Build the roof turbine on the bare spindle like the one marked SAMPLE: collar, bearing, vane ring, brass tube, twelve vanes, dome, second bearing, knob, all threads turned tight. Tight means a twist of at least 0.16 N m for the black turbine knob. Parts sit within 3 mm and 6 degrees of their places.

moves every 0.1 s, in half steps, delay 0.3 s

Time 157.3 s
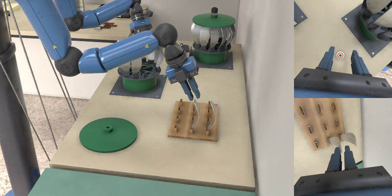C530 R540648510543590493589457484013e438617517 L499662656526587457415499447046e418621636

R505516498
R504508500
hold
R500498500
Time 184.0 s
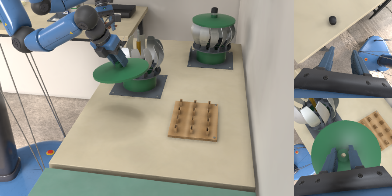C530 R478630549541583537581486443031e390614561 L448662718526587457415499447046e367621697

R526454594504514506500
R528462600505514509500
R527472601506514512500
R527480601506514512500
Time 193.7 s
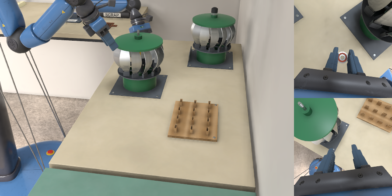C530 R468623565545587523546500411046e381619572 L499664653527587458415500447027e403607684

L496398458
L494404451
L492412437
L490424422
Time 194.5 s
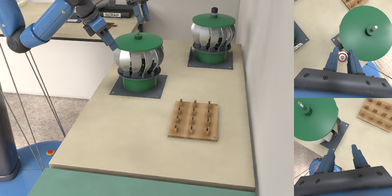C530 R468623565545587523546500411046e381619572 L496621632526587458415500447027e410602674

L489504420
L492522447
L495522473
L498514495
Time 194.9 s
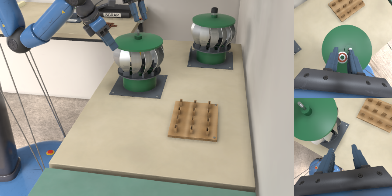C530 R468623565545587523546500411046e381619572 L494614610526587458415500447027e412597663

L499506502
hold
hold
hold
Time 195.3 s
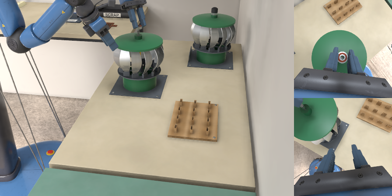C530 R468623565545586523546500411046e381619572 L493618602526587458415500447027e411596660

L498502504
L497504507
L497504505
hold
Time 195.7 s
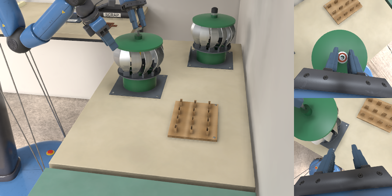C530 R468623565545587523546500411046e381619572 L493618602526587457415500447027e411596660

L498504499
L498508499
L500516500
L500522500
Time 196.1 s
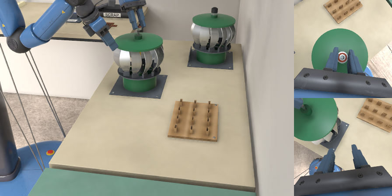C530 R468623565545587523546500411046e381619572 L493619603526587457415500447027e410597660

L500530500
L500534500
L500534500
L500534500
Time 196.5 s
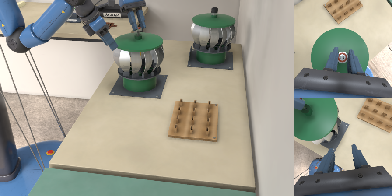C530 R468623565545586523546500411046e381619572 L493620603527586457415500447027e409598661

hold
hold
L500536500
L500542500
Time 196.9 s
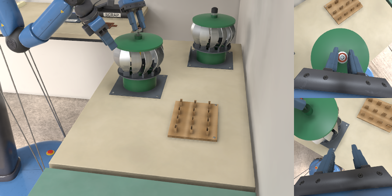C530 R467623565545586523546500411046e380619572 L493621603528585456415501447027e409598661

L500550500
L498554499504500506500
L498552499
L500548500
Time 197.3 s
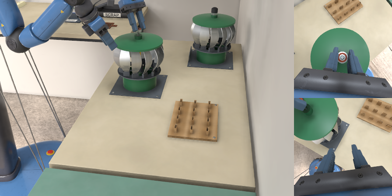C530 R467623565545586523546500411046e381619572 L493622603528585456415501447027e409598661

hold
hold
hold
L498518499
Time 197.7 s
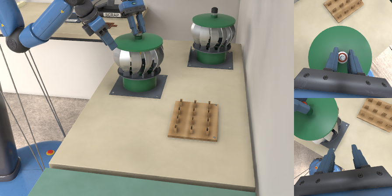C530 R468623565545586523546500411046e381619572 L493625603528586457415501447027e408599661

L498506499502500505517
L498502499
hold
hold
hold
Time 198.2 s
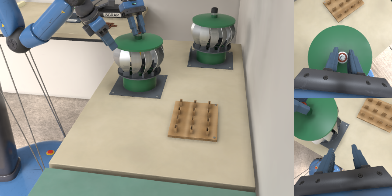C530 R468623565545586523546500411046e381619572 L493626603526586457415500447027e408599661

L500498500
L500498500
L498492504
L496480509
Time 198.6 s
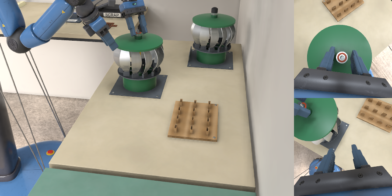C530 R468623565545586523546500411046e381619572 L492626603526587457415499447044e409599661

L492464516
L488454530
L485470559503496504500
L485498588506490510500
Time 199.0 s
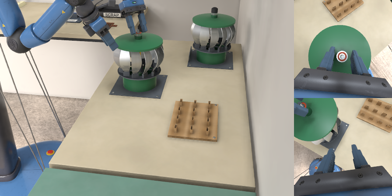C530 R468623565545587523546500411046e381619572 L492624604526587457415499447044e409599661

L486528600509486513500
L488550600512484517500
L489560599512482517500
L488562596513482515500
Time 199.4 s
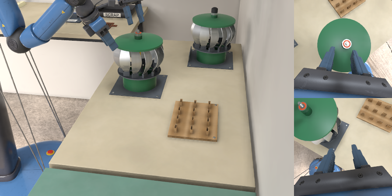C530 R468623565545586523546500411046e381619572 L489618616524588460417498444044e408601666

L487562593513482515500
L487562593512482512500
L487564593512484512500
L487564593512484512500
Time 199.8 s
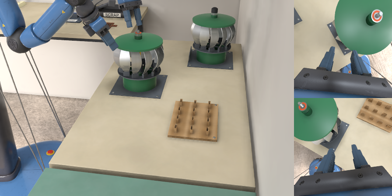C530 R468623565545587523546500411046e381619572 L486628636519593469425494435044e404606674

L489562594513484510500
L487562593513484510500
L487562593511482510500
L487562593514482509500
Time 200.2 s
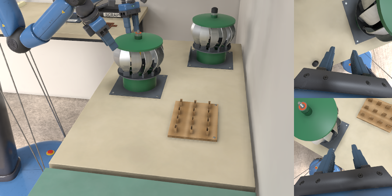C530 R468623565545586523546500411046e381619572 L483644659511597481436492424044e400609681

L487562593514484509500
L488562592514484509500
L491562580513486506500
L492560563509488504500
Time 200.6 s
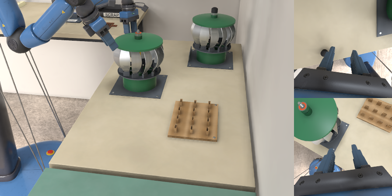C530 R468623565545586523546500411046e381619572 L480656677506599489446494416044e397611687

L494544537505492503500
L498526513
L500512500
hold
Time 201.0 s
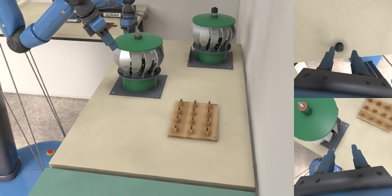C530 R468623565545586523546500411046e381619572 L477672697500600499457499410044e397611691

hold
hold
L499508502
L499518502
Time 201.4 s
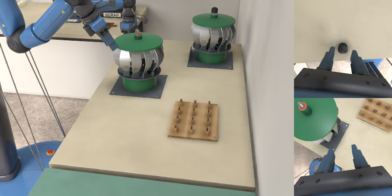C530 R468623565545586523546500411046e381619572 L476676699500600500458500409044e397611691

L500528500
L500534500
L500530500
L500520500
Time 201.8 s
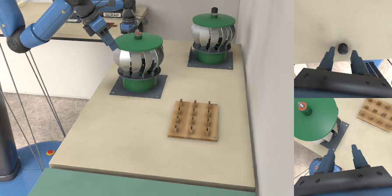C530 R468623565545586523546500411046e381619572 L476678699500600500458500409044e397611692

L500510500
hold
hold
L498498499500502500460
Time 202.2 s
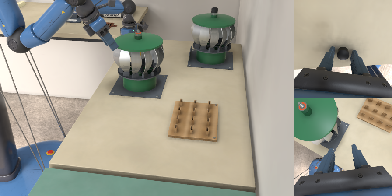C530 R468623565545587523546500411046e381619572 L476684699500600500458500409044e398610692

L498500499500502500460
L500500500500500500460
L499500502500498500462
hold
hold
